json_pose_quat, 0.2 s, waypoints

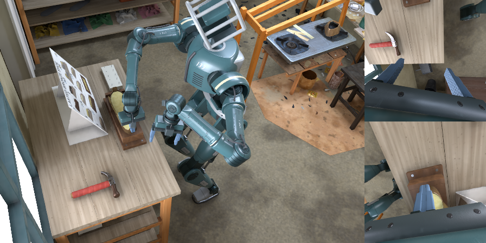R 463 97 113, -1 -1 -100, 100 0 -1, 0. L 395 308 259, 21 -1 -98, -92 35 -19, 92. Base. Camera 763 1140 1476, -30 -57 -77, -91 40 7
{"right": {"position": [0.463, 0.097, 0.113], "rotation": [0.001, -0.708, -0.706, 0.004], "gripper": 0.000}, "left": {"position": [0.395, 0.308, 0.259], "rotation": [0.083, -0.568, 0.816, -0.061], "gripper": 0.092}, "base": [0.000, 0.000, 0.000]}

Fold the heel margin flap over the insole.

{"right": {"position": [0.464, 0.080, 0.109]}, "left": {"position": [0.395, 0.307, 0.259]}}
